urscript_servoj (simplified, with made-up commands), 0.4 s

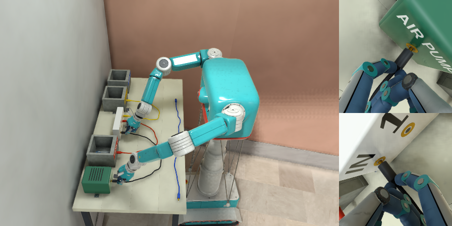R joints 88 13 -104 67 62 -50 -83, 584 4 51, 53 7 -85, -85 12 -52, 0, tips 0 24 80, 8 0 123, 0 -6 96, -8 0 123. L joints 89 55 -125 82 69 -20 -115, 607 359 50, 52 -3 -85, 85 -5 52, 0, tips 0 -23 79, 7 0 122, 0 6 96, -8 0 122. Torso joints 488. Base. Camera 427 1278 1373, -6 -74 -67, -100 5 3
right: servoj([1.5437, 0.2330, -1.8199, 1.1679, 1.0865, -0.8661, -1.4573])
right: rq_move(255)
right: set_thumb([0.000, 0.024, 0.080])
right: set_index([0.008, 0.000, 0.123])
right: set_middle([0.000, -0.006, 0.096])
right: set_ring([-0.008, 0.000, 0.123])
left: servoj([1.5557, 0.9607, -2.1856, 1.4239, 1.2099, -0.3558, -1.9999])
left: rq_move(255)
left: set_thumb([0.000, -0.023, 0.079])
left: set_index([0.007, 0.000, 0.122])
left: set_middle([0.000, 0.006, 0.096])
left: set_ring([-0.008, 0.000, 0.122])
set_torso([0.488])
set_base([0.000, 0.000, 0.0000])

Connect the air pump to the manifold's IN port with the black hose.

right: servoj([1.5385, 0.2250, -1.8157, 1.1272, 1.1006, -0.8551, -1.4917])
right: set_thumb([0.000, 0.024, 0.085])
right: set_index([-0.005, 0.000, 0.115])
right: set_middle([0.000, -0.014, 0.084])
right: set_ring([0.006, 0.000, 0.114])
left: servoj([1.5594, 0.9363, -2.1936, 1.3794, 1.2831, -0.3424, -2.0613])
left: set_thumb([0.000, -0.023, 0.085])
left: set_index([-0.007, 0.000, 0.114])
left: set_middle([0.000, 0.014, 0.083])
left: set_ring([0.006, 0.000, 0.114])
